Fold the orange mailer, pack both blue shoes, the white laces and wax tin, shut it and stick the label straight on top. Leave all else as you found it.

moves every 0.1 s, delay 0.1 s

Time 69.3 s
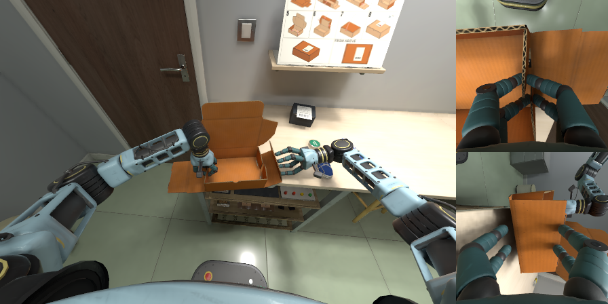C550 R551624339406533497467406500075t519456630i519547630m481543630r481456630e604584267 L476633337501600507400501500000t518497625i519484629m481493626r481507626e411584291

R461490499501501489500i500493500
R464490499501501481500i500493500
R468493498501500474500i500493500
R474500498501500470500t499501500
R480506499501500469500
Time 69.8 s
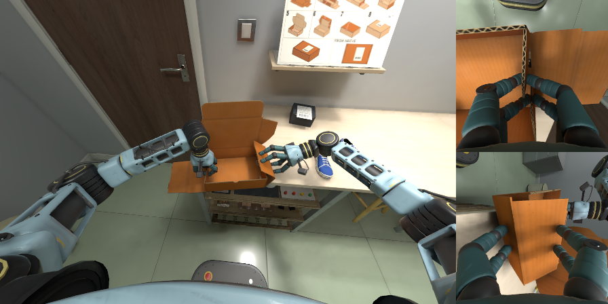C550 R537622339414552498448414499072t519456630i519544629m481543630r481457630e606581267 L476633337501600507400501500000t518497625i519484629m481493626r481507626e411584291

R488507500501500477500
R494505500
Rt500500501
Ri500495501
hold
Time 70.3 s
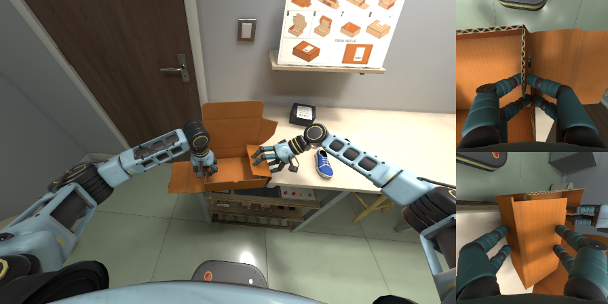C550 R533624338429571498429429498070t518457630i519543629m481544630r481457630e606576271 L476633337501600507400501500000t518497625i519484629m481493626r481507626e411584291

Ri500496501
hold
R499500499500501499500i500499500m500496493r500504492
R498501499500500493500i500501500m500485483r500515482
R497501499500500486500m500485484
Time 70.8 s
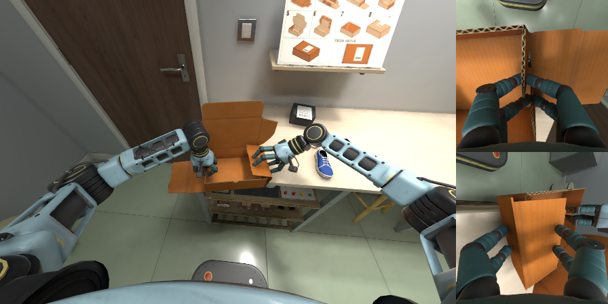C550 R533625338430571498429430499070t518457630i519543630m481541626r481460627e606576271 L476633337501600507400501500000t518497625i519484629m481493626r481507626e411584291

R496502499500500478500m500489487r500511487e493483515
R496502499501500473500m500492492r500508492e489479520
R496502500501500469500t500501500i500497500m500501500r500499500
R496502500501500468500t500512496i500480496m500492497r500508497
R497503500501500467500t500523493i500465490m500484493r500516493
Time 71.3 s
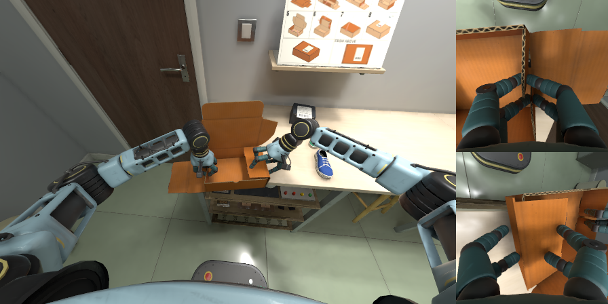C550 R532626338454589498411454498071t518458630i519545630m481526612r481473612e603570277 L476633336501600507400501500000t518497625i519484629m481493626r481507626e411584291

R498504500501500467500t500526491i500458484m500479487r500522487
R499504500502500469500t500517494i500465486m500486491
R499505499502500472500t500509487i500478480m500495495r500513489
R499507499501500479500t500504488i500495488m500495496r500507494
R500511499500500485500i500499491m500495496
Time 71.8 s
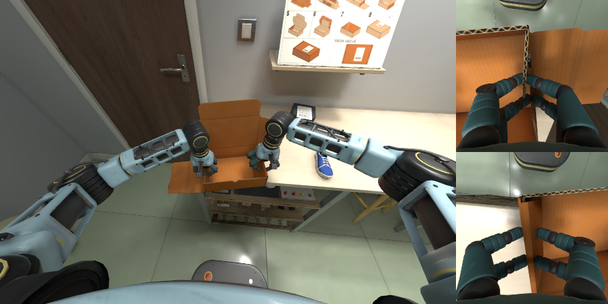C550 R533629338496600500400496498013t519482615i519512614m481510602r481487604e591564287 L476633336501600507400501500000t518497625i519484629m481493626r481507626e411584291

R500514499500500490500t499496499i500508501m500499500r500503498
R501516499500499493500t500491503i500515505m500503501r500500499
R501517498500500494500t500488505i500510503m500505503r500497501
R501520499499500494500t500498499i500502495m500509508r500494505
R502521499499500494500t500504493i500499493m500511508r500491507
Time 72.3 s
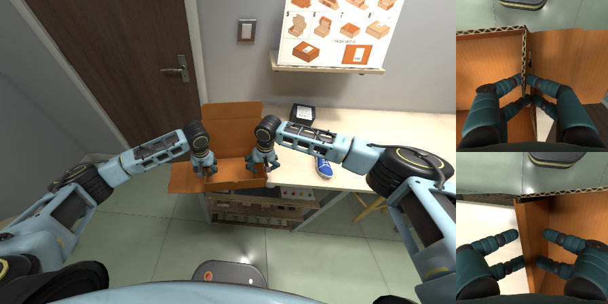C550 R534633339506600501400506498034t518473617i519523616m481514603r481485604e588565289 L476633337501600507400501500000t518497625i519484629m481493626r481507626e411584292

R502520499499500495500m500510507r500492506e489505504
R503519498499500496500m500508505r500496502e491504503
R503518498499500497500r500500499
R502513498
R501508498500500499500m500501501
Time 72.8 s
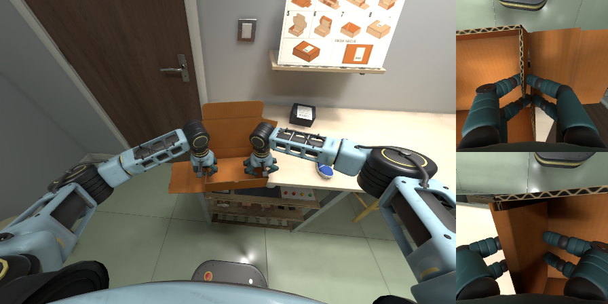C550 R534640339513599500401513498026t518478609i519521608m481525611r481477610e584566290 L476633337501600507400501500000t518497625i519484629m481493626r481507626e411584291

hold
Ri500502503m500499500
R502504499m500498500
Ri500503503
Ri500503503m500497499
R501500499i500503503 L501500500500500500500
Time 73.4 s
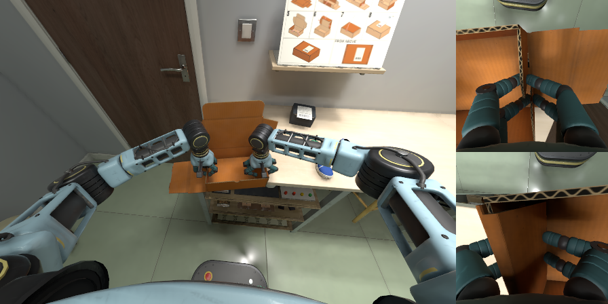C550 R534641339514599501401514498027t518478609i519521608m481524610r481478609e583567290 L476633337501600507400501500000t518497625i519484629m481493626r481507626e412584291

Rm500497499
R500499499
Rt500501500i500499499m500497499 L500500499
Rm500497499
Rm500497499
R500501499i500499499m500496499
R500503499t500502500
hold
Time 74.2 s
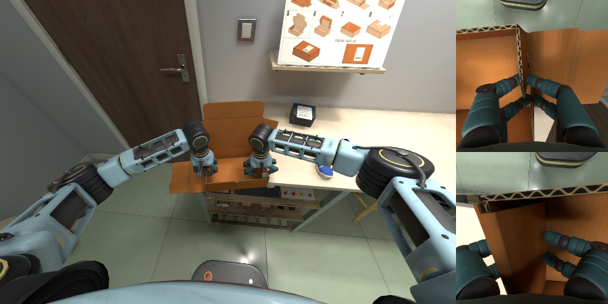C550 R534641338514599500401514498028t518478609i519522609m481522610r481478609e583567290 L476633336501600507400501500000t519497625i519484629m481493626r481507626e411584291

hold
Ri500499500m500497499r500501500
Rt500501499i500495500m500499499r500505500
hold
Ri500497500r500499500
Rt500506497i500493495m500491495r500507495
